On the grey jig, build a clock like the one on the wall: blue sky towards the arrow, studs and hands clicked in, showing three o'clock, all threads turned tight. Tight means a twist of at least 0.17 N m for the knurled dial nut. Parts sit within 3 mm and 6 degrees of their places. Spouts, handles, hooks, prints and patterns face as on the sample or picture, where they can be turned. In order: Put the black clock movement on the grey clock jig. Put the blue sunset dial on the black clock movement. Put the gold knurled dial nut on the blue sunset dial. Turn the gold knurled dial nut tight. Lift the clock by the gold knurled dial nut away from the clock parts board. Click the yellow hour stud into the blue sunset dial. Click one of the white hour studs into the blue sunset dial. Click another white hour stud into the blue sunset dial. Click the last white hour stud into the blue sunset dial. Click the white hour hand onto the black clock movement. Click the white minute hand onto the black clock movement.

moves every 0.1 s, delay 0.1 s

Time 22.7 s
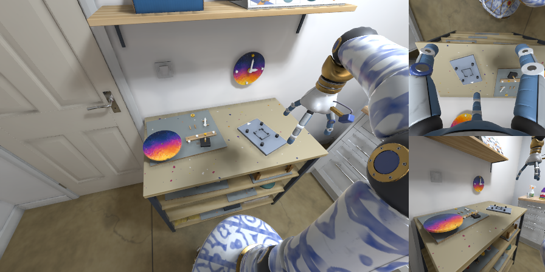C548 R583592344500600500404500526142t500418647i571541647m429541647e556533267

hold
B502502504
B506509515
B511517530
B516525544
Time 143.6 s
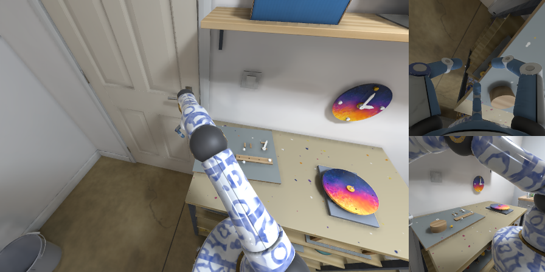C548 R482654389500600500598500482059t500463639i533519640m467519639e503575313

R503513499
R504519499500499499500
R505522498
R503519499500499500500
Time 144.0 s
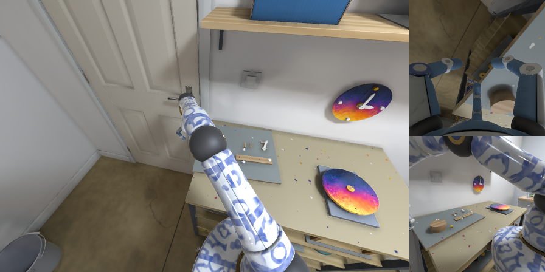C548 R483661389501600500598499483059t500463639i533519640m467519639e503577313

R502514499
R505509499
R508505499
R510501499
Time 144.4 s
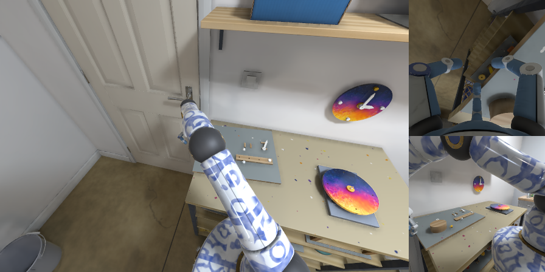C548 R485667388500600500599500483059t500463639i533519640m467519639e503578314

R510500498
R512500498500501500500i500502500
R514500499
R513500499500501500500i500504500
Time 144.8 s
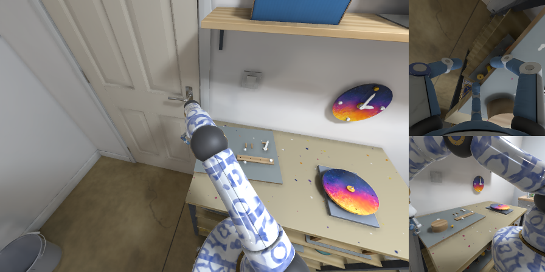C548 R489667388500600500598500483058t500463639i533516639m467516639e505575313

R513500498m500505501
R514500498500501500500i500506501
R513500499i500506501m500505501
R512501499500501499500
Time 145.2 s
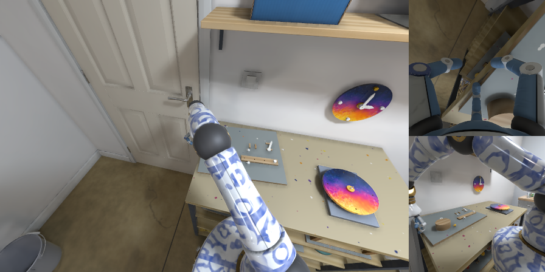C548 R494667387500600500598500482059t500462639i533518639m467518640e506573313

R512501499
R512500499500501500500i500504500
R511500499e501498499
hold
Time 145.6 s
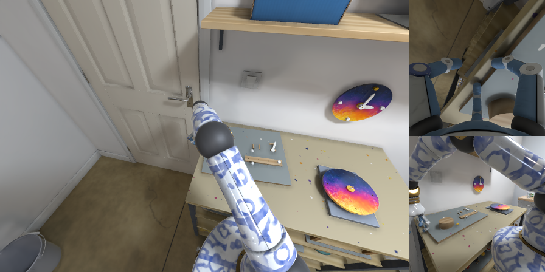C548 R498667387500600500598500481060t500463639i533519639m467520640e507572313

hold
Ri500503501
Rm500501500
R501499500i501503501
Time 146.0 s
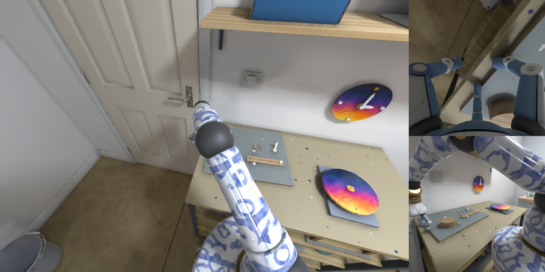C548 R499667386500600500598500481060t500463639i533520640m467521640e507572313

R501490500i501502501m499500500
R501478500m500498500
R502465498500497500500i500499500
R503459496500493500500t500501499i498497497m502497497
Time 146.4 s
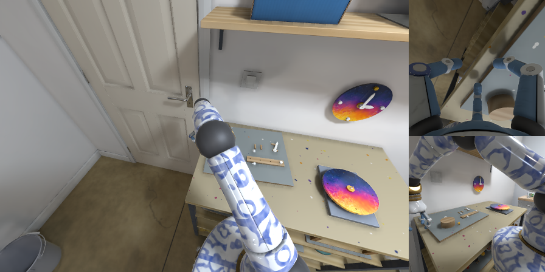C548 R499660386500600500598500481061t500463639i533522641m467520640e508568310

R507469493499488500500t500507494i493494492m507495493
R509485492499484500500t500511494i490493493m510494494
R510495491499482500500i490493496m510495496
R510498490500481500500i492495498m508496498
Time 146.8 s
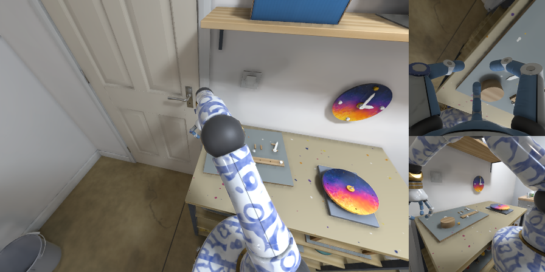C548 R502649383500600500600500501042t500471634i525515633m475514634e512561306

R510499491500481500500t500502499i495497499m505497499
R509500491500482500500t500502500i497498500
R510500491499482500500t500503500
R510499490499482500500t500504500
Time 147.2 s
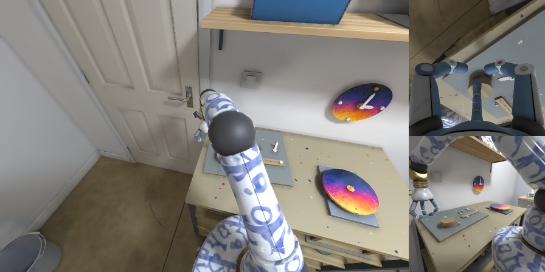C548 R507649379500600500595500530030t500475633i519511633m481511633e516556304

R510500490500482500500t500505499i498499499m502499499
R510500490500482500500t500502500i499500500m501500500
R510500491500482500500t500501499i497498498m503498498
R510500491499482500500t500500501i501500500m500500501
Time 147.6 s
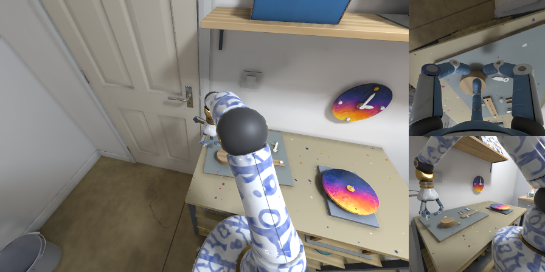C548 R511649375500600500583500556025t500479632i518510632m482511632e520552301

R510499491499482500500m499500501
R510499490500481500500
R510500490500481500500
R510500490500482500500t500500499
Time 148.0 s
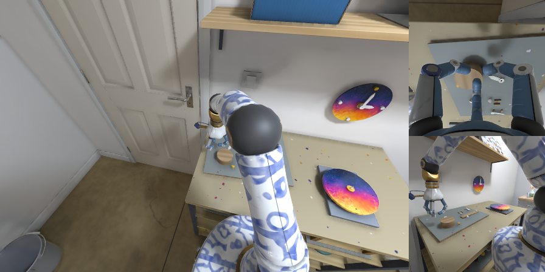C548 R516649370500600500564500577025t500479633i518510632m482510633e524549299

R510500491499482500500
R510499491499482500500
R510499491500482500500
R510500490500482500500
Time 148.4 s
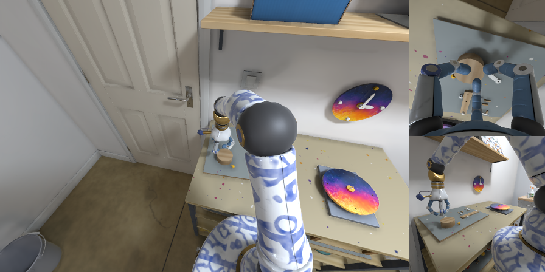C548 R520649366500600500539500592026t500479632i518510632m482510633e528546296

R510500490500482500500
R510500491500482500500
R510500490499482500500
R510499491499482500500
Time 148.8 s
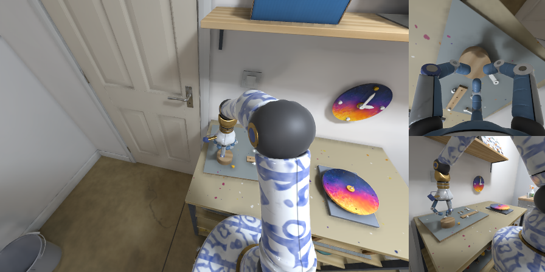C548 R524649362500600501512500599026t500479632i518510632m482510633e532543293

R510499491500482500500
R510500490500482500500
R509500490500481500500
R510500491500482500500
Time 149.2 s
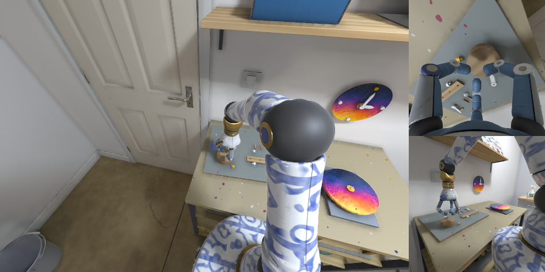C548 R529649358500600500483500599026t500479632i518510632m482510633e536541290

R510499491500482500500
R510499491499482499500
R510500490499482499500
R509500490500482500500
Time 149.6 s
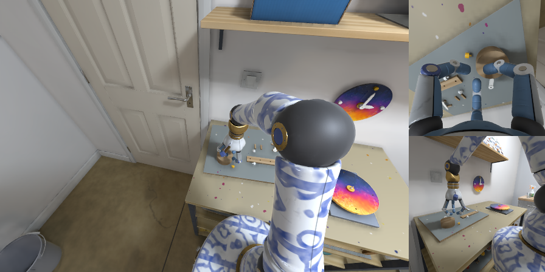C548 R533649354500600500456500590026t500479632i518510632m482510633e539539287

R510500490500482500500
R510501491500482500500
R509507492500484500500
R507512493499487500500e500501503
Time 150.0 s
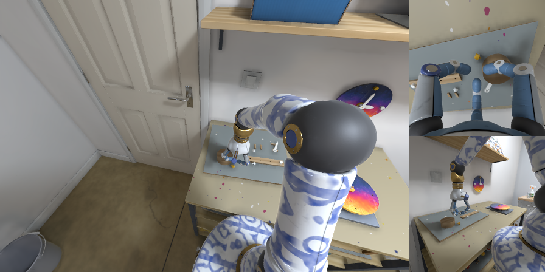C548 R537650349500600501433500574026t500479632i518510632m482510633e542538285

R503514496499493500500
R501513499
R500508500
hold
